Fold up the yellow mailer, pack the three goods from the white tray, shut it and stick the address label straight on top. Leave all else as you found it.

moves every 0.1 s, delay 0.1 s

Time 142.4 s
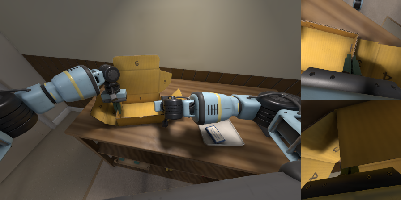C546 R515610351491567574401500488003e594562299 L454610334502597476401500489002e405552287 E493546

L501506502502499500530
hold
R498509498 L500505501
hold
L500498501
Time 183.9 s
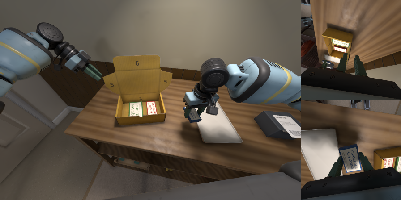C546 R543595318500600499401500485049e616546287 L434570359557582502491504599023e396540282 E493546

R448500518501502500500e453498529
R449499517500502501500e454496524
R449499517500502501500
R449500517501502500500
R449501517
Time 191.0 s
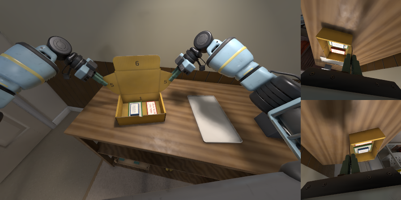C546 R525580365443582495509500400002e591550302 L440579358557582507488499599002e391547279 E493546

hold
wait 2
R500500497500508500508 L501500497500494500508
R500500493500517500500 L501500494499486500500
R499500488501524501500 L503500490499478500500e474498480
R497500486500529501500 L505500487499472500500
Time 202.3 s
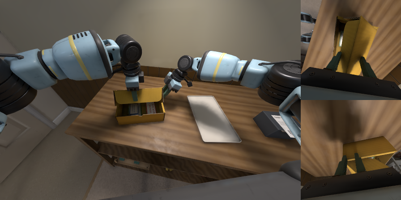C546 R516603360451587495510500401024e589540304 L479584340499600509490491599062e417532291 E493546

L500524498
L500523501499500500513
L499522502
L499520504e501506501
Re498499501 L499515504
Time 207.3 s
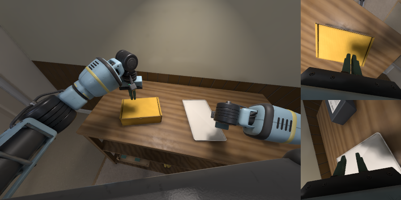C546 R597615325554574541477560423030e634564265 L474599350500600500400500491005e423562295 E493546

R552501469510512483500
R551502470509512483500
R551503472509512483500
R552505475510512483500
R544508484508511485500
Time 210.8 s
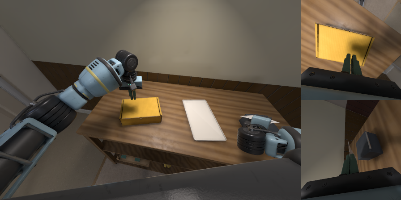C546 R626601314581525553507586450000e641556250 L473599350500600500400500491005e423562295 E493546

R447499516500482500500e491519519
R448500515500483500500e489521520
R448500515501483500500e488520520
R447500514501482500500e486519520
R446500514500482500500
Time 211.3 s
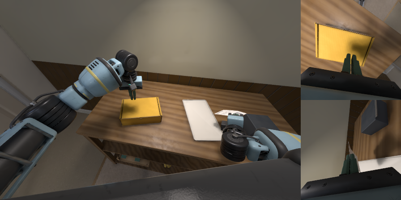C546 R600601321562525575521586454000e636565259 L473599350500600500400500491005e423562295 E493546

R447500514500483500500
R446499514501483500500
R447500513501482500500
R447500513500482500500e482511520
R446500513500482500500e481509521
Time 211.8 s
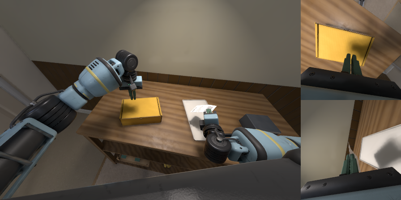C546 R568601330530524592536586465000e625576273 L473599350500600500400500491005e423562295 E493546

R446500513500483499500e481508521
R446500512500482500500e480507519
R447499512500482500500e481505518
R446500511500482500500e479505518
R446500511500483500500e479503518
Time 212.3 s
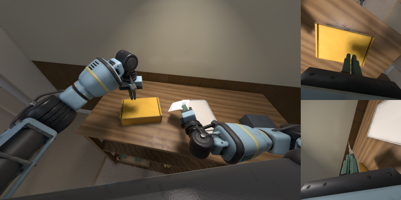C546 R541601337502524597545586477000e616580281 L473599350500600500400500491005e423562295 E493546

R446500511500482500500e478501517
R447500510500482500500e479499517
R446501510500482500500e478499517
R447500510500483500500e477497516
R449499510500483500500e477496516
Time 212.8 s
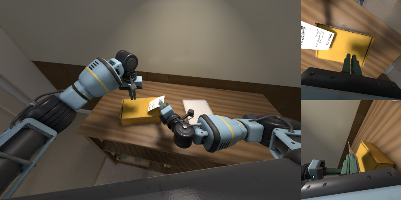C546 R508601344467524591550586495000e600580293 L473599350500600500400500491005e423562295 E493546

R459500507500486500500e482496513
R470501505500490500500
R485499503500494500500
R496501501
hold
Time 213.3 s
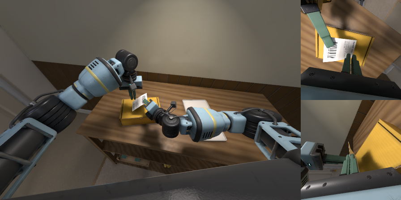C546 R491601347451524584550586505000e594579297 L474599350500600500400500491005e423562295 E493546

hold
hold
hold
R501508502 L500507500
R502516504500499500500 L501515500
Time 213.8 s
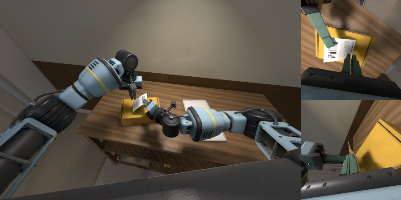C546 R491601347450524583550586505000e594579297 L474599350500600500400500491005e423562295 E493546

R505521504 L501523501
R509521503500499500500 L502526501
R511523501 L502528500500499500500
R510523500 L501528500
R507519500 L500523500
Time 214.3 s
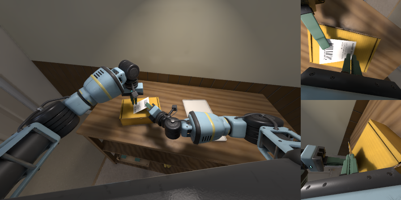C546 R495612348449524583550586506000e597583294 L474611351500600500400500491005e424568293 E493546

R504514500 L500519500
R502507500 L500516500
L500515500
L500509500
hold
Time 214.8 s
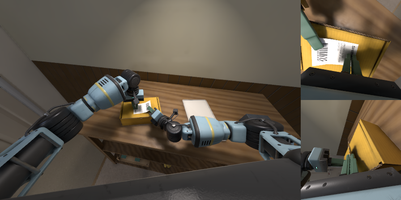C546 R497618349449524583550586506000e598586291 L474621351500600500400500490005e425573292 E493546

hold
hold
R501498500500500500513e501495502
R502495499
R506494493
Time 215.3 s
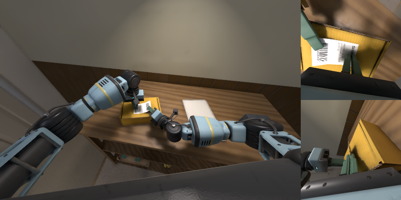C546 R497618349449524583550586506007e598586292 L474621351500600501400500490005e424573292 E493546

R511495486 L499505500
R519490482 L500499500
R527485482 L502493501499500500515
R533481487 L515490502500500498500
R534479491 L529493503500500497520
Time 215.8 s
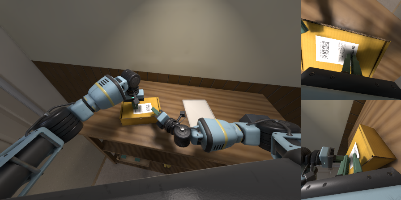C546 R505613340449524583550586506013e607583287 L475620351500600500400500490008e425573292 E493546

R529482495 L532500503500500497500e523495504
R521488498 L527506503501500497500e518497502
R510494499 L515512501
L504513500500500499500
L500510500500500500500
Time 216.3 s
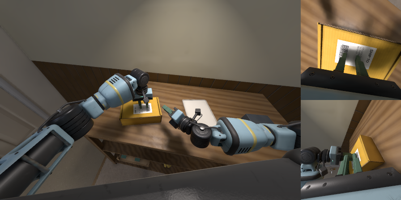C546 R518605338449524583550586506013e620575280 L488621352505600501401505490028e435571294 E493546

L499510500499500502500
L499510500498500506500
L499509500498500509500
hold
L499509500499500502500
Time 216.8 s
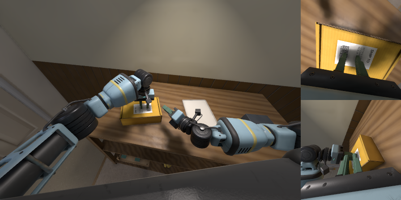C546 R518605338449524583550586506013e620575281 L488621353496600500401497490028e439569294 E493546

hold
hold
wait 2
R501500502
R501501503
hold
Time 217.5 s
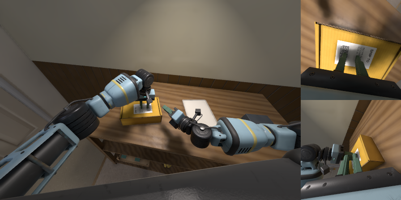C546 R519605338449524583550586506013e620575281 L488621353496600500401496490027e440569295 E493546

hold
hold
R505499502500500500524 L499500500
R511497503500500500540 L497489500499500501526
R517494503500500500540 L490474499
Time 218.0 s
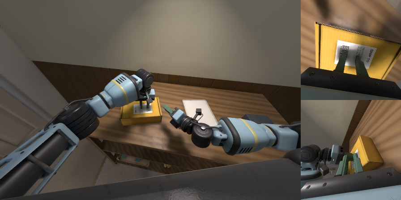C546 R520605338449524583550586506025e621574279 L488621352495600500401495490028e440569294 E493546

R520493501500500500540e516484488 L481465497500500500540
R522493501499500500534 L471468496500500500538
R521494502 L466475497499500500529
R518495503500500500500 L470482498
R513496502 L478487498
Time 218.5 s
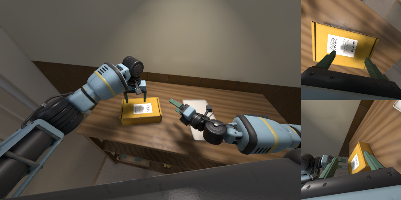C546 R531601339449524583550586505080e629567273 L475605351495600500401495490090e428565295 E493546

L488494498
hold
R500501500
R501501500
hold
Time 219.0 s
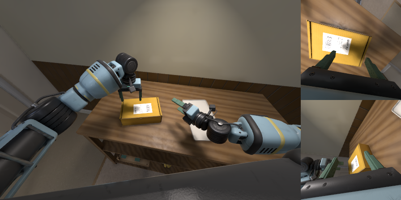C546 R533600340449524583550586506080e631565270 L470602351495600499401495490090e422564294 E493546

L500500500
R500501499
hold
hold
hold
hold
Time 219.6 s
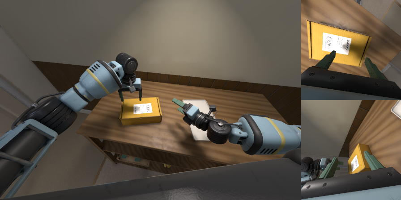C546 R534600339449524583550586506080e631565270 L470602351495600499401495490090e423564294 E493546

hold
hold
hold
hold
hold
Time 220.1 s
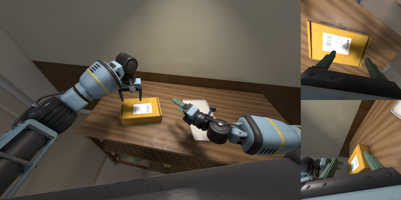C546 R534600339449524583550586506080e631565270 L470602351495600499401495490090e423564294 E493546

done
